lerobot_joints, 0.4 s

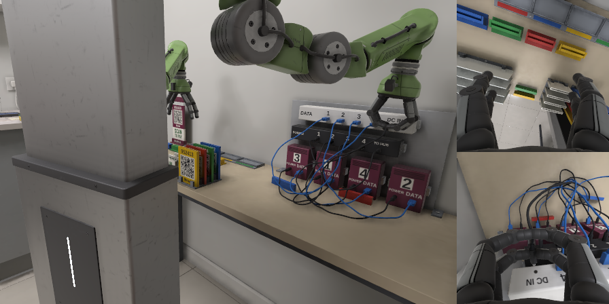R joints 36 -6 73 45 126 148 13, 456 -441 238, 4 9 -100, 29 95 10, 0, tips 18 -5 129, 18 4 129, -18 10 129, -18 -11 129. L joints 17 41 -18 97 75 -165 149, 560 341 208, 2 1 -100, 1 -100 -1, 126, tips 18 74 147, 18 -74 147, -18 -74 147, -18 74 147. Torso joints 801. Base. Camera -404 -408 367, 85 45 -26, 47 -88 2
{"right_j1.pos": 36.1, "right_j2.pos": -5.9, "right_j3.pos": 73.3, "right_j4.pos": 44.7, "right_j5.pos": 125.7, "right_j6.pos": 148.2, "right_j7.pos": 12.6, "right_grip.pos": 0, "right_thumb_x.pos": 17.8, "right_thumb_y.pos": -5.3, "right_thumb_z.pos": 128.7, "right_index_x.pos": 18.4, "right_index_y.pos": 3.7, "right_index_z.pos": 128.7, "right_middle_x.pos": -18.4, "right_middle_y.pos": 10.1, "right_middle_z.pos": 128.7, "right_ring_x.pos": -18.4, "right_ring_y.pos": -10.7, "right_ring_z.pos": 128.6, "left_j1.pos": 16.7, "left_j2.pos": 41.2, "left_j3.pos": -18.3, "left_j4.pos": 97.0, "left_j5.pos": 75.2, "left_j6.pos": -165.1, "left_j7.pos": 149.2, "left_grip.pos": 100, "left_thumb_x.pos": 18.4, "left_thumb_y.pos": 74.0, "left_thumb_z.pos": 146.6, "left_index_x.pos": 18.4, "left_index_y.pos": -74.1, "left_index_z.pos": 146.5, "left_middle_x.pos": -18.4, "left_middle_y.pos": -74.1, "left_middle_z.pos": 146.5, "left_ring_x.pos": -18.4, "left_ring_y.pos": 74.1, "left_ring_z.pos": 146.5, "t1.pos": 800.9, "forward.pos": 0.0, "left.pos": 0.0, "turn_left.pos": 0.0}

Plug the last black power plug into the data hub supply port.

{"right_j1.pos": 35.7, "right_j2.pos": -1.1, "right_j3.pos": 67.6, "right_j4.pos": 44.6, "right_j5.pos": 128.7, "right_j6.pos": 145.2, "right_j7.pos": 16.0, "right_grip.pos": 0, "right_thumb_x.pos": 18.2, "right_thumb_y.pos": 12.2, "right_thumb_z.pos": 114.3, "right_index_x.pos": 18.4, "right_index_y.pos": -23.9, "right_index_z.pos": 104.6, "right_middle_x.pos": -18.4, "right_middle_y.pos": -18.4, "right_middle_z.pos": 106.0, "right_ring_x.pos": -18.4, "right_ring_y.pos": 17.7, "right_ring_z.pos": 106.0, "left_j1.pos": 16.7, "left_j2.pos": 41.1, "left_j3.pos": -18.4, "left_j4.pos": 97.2, "left_j5.pos": 75.5, "left_j6.pos": -165.4, "left_j7.pos": 149.6, "left_grip.pos": 100, "left_thumb_x.pos": 18.4, "left_thumb_y.pos": 74.0, "left_thumb_z.pos": 146.6, "left_index_x.pos": 18.4, "left_index_y.pos": -74.1, "left_index_z.pos": 146.5, "left_middle_x.pos": -18.4, "left_middle_y.pos": -74.1, "left_middle_z.pos": 146.5, "left_ring_x.pos": -18.4, "left_ring_y.pos": 74.1, "left_ring_z.pos": 146.5, "t1.pos": 801.0, "forward.pos": 0.0, "left.pos": 0.1, "turn_left.pos": 0.0}
